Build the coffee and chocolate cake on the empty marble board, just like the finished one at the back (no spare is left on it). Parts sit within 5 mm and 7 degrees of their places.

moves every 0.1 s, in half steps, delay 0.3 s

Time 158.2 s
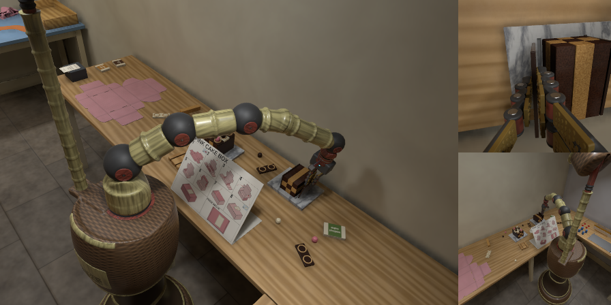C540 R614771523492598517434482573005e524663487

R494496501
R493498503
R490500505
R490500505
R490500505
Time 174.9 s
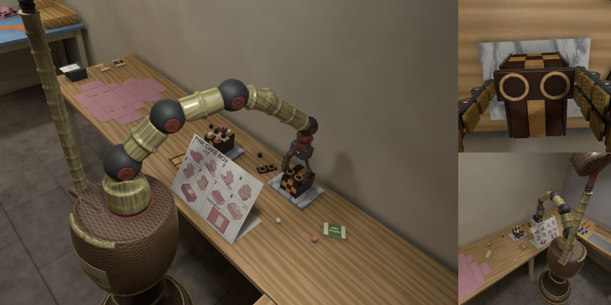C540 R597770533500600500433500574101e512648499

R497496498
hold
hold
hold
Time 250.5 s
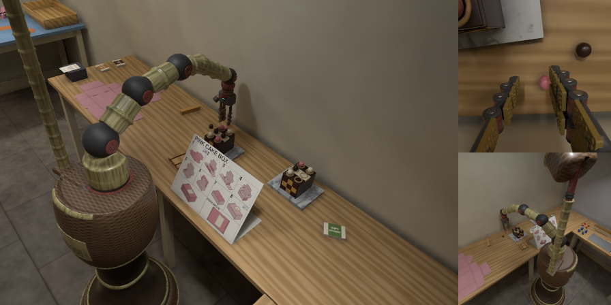C540 R516780650500600499433501574042e459664573

hold
hold
hold
hold
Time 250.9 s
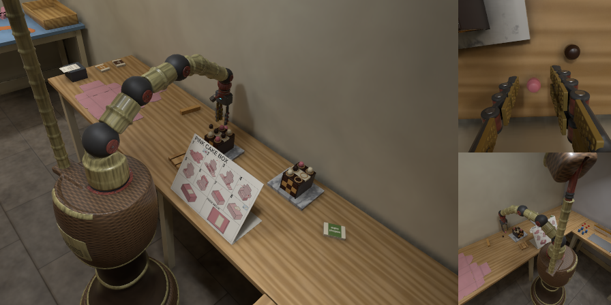C540 R513781652501600500433501574043e458665575

hold
hold
R502496494
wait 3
R514512509
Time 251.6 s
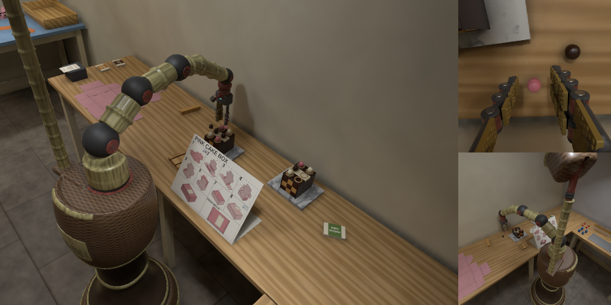C540 R513781652501600500433500574043e458665575

R524528518
R528548520
R523554517
R514548509
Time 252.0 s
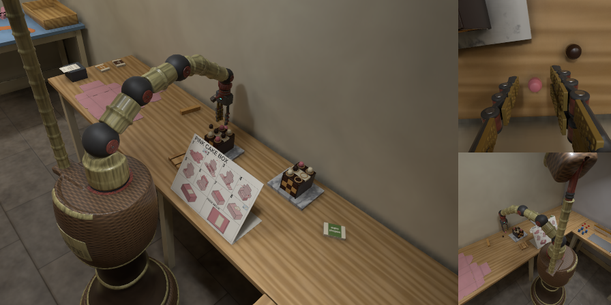C540 R514782653501600500433500574043e458666575

R504534500
R499514497
hold
R498496496
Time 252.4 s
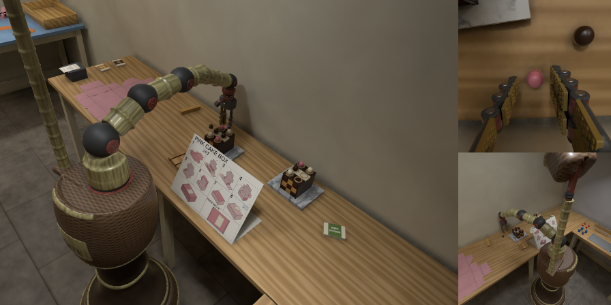C540 R519792657500600499433501574043e462682578

R498496496500498500479
hold
hold
hold
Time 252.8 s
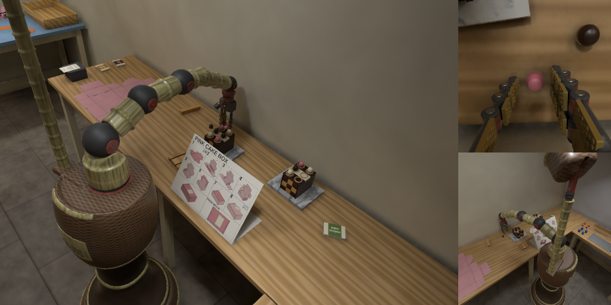C540 R519795657500600500433500574043e462683578

hold
hold
hold
hold
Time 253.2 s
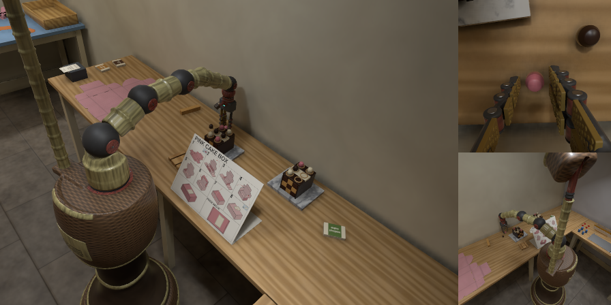C540 R519795657500600500432501573036e462683578

hold
R499496497502500501497
hold
hold
hold
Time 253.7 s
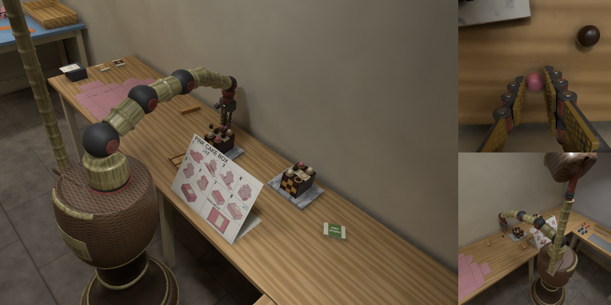C540 R519795657500600500432501573024e462683578

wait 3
R498476496
R498458496
R499446497
R497456493
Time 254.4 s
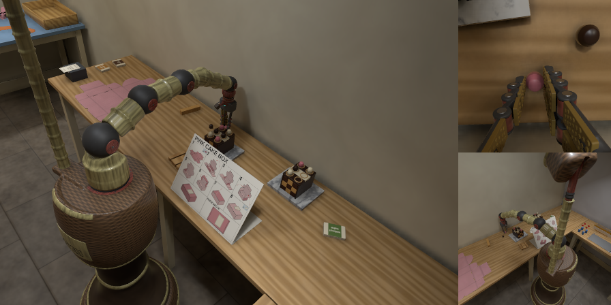C540 R519795657500600500432500573023e462684578

R499474494
R499488497
R499498497
hold
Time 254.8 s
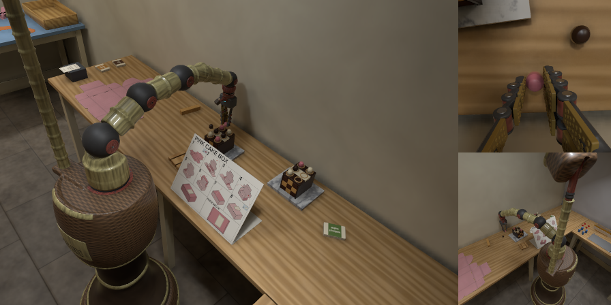C540 R519787657500600500432500573023e461677577

hold
hold
hold
R498496496
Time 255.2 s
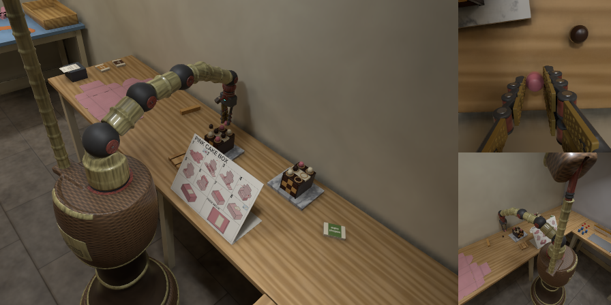C540 R519786657500600500432500573023e461677577

R498496496
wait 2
B499496500
B497484500
B494469500
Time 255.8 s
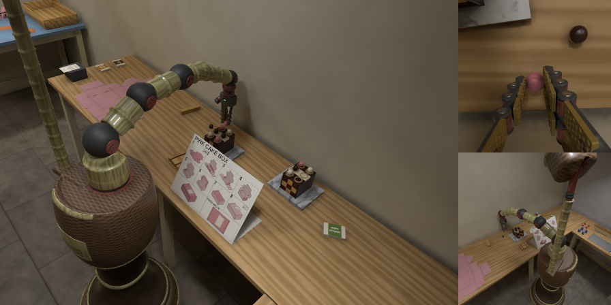C540 R519786657500600500432500573023e461677577

B492459499
B491458499
B493467499
B496482500
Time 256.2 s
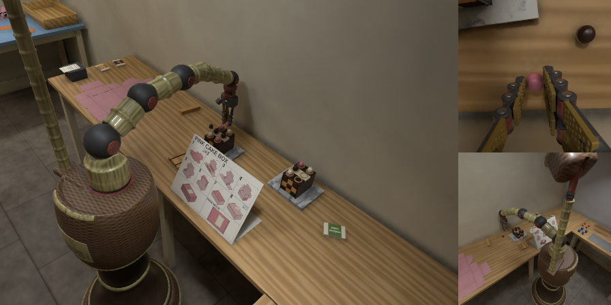C540 R522786654500600500432500573023e465676573

hold
hold
hold
hold
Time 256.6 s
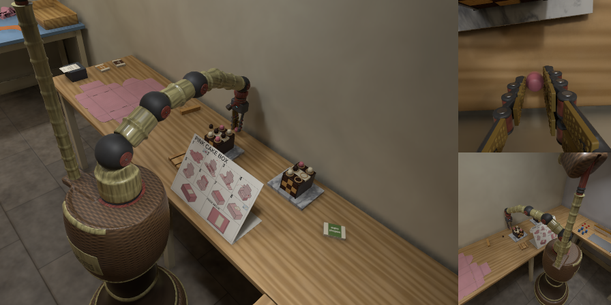C540 R534786641499600501432499574023e475677563

hold
hold
hold
hold
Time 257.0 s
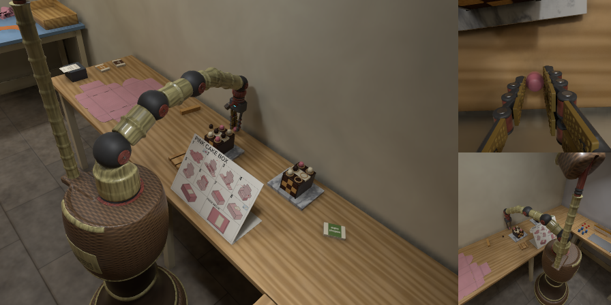C540 R532786644500600500432500573023e475677563

hold
hold
R512486474
R524478451
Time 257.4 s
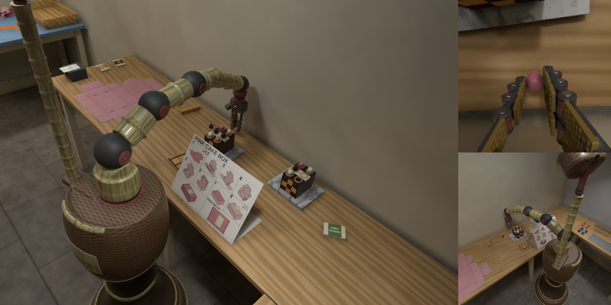C540 R533786643500600500432500574023e475677563

R542468427
R549466411
R557464403
R558466402
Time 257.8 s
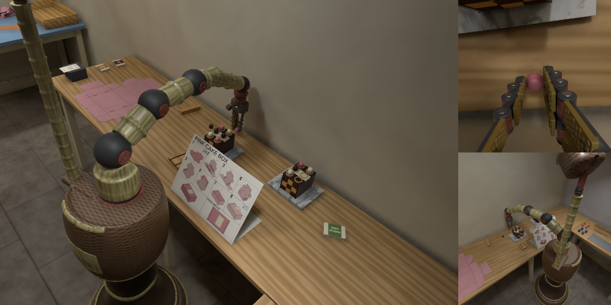C540 R535785639500600500432500573023e476673561

R557466403
R557466403
R555466402
R555466402
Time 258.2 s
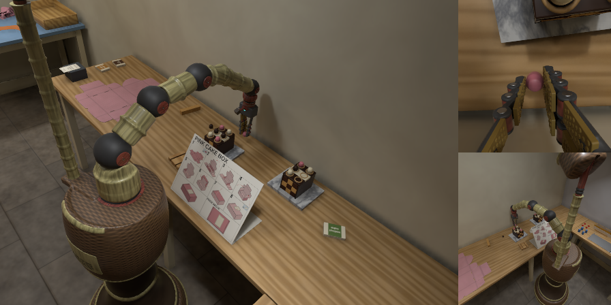C540 R546778621500600501432499573023e481661551

R554464404
R555466405
R555466405
R554466404
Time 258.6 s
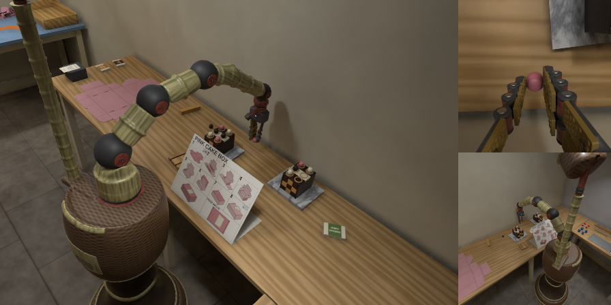C540 R558772601500600501432499573023e486653540

R554464404
R554466404
R555466405
R555466405
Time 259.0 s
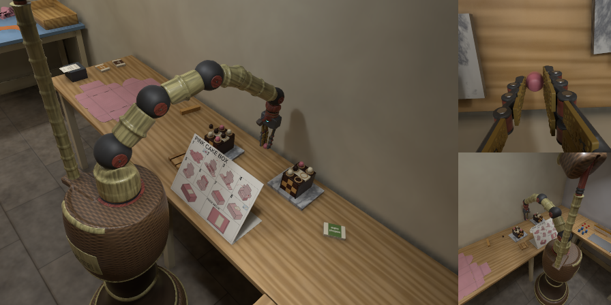C540 R569766582500600501432499574023e491647529

R553468406
R554468404
R554474404
R555484402
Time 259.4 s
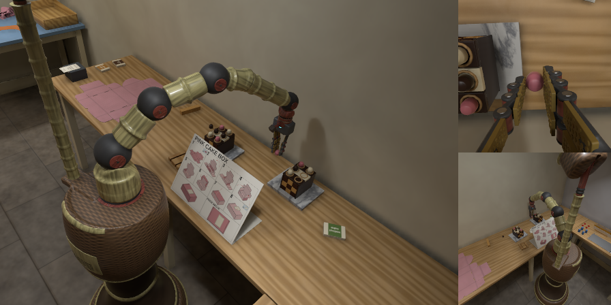C540 R581760563500600501432499573023e496645519

R554498404
R552508410
R537524434
R519538462
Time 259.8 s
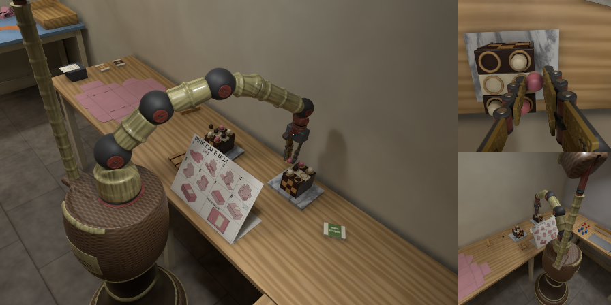C540 R593756543500600501432499573023e501645509

R502532485
R498516496
hold
hold
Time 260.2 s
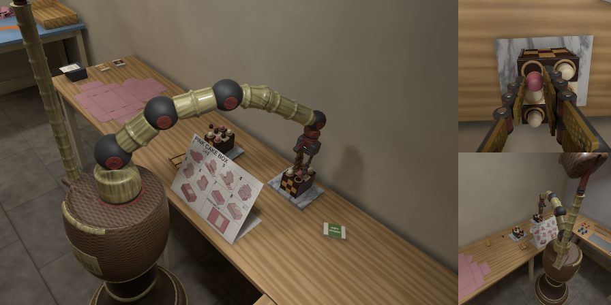C540 R601761529499600501432499573023e507651503

hold
hold
hold
hold
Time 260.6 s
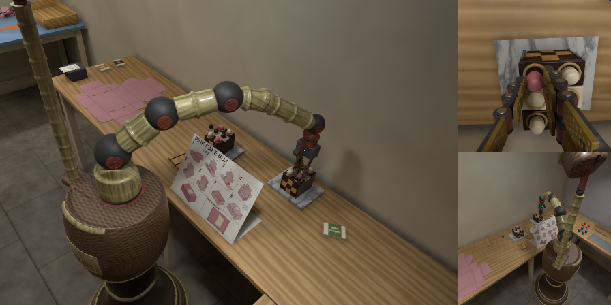C540 R601763528500600500432500573023e507652502

R496496502
hold
hold
R496496500
hold
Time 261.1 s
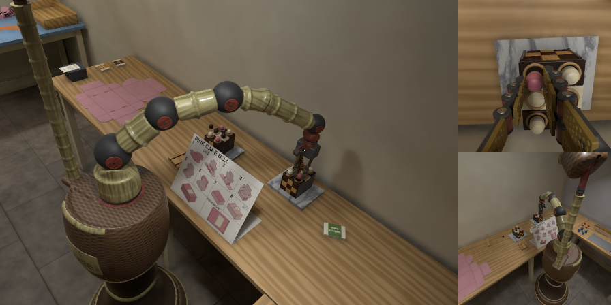C540 R601763529500600500432500574023e507652503

hold
R496506500
R496518500
R497522498
R498514499500500500508
hold
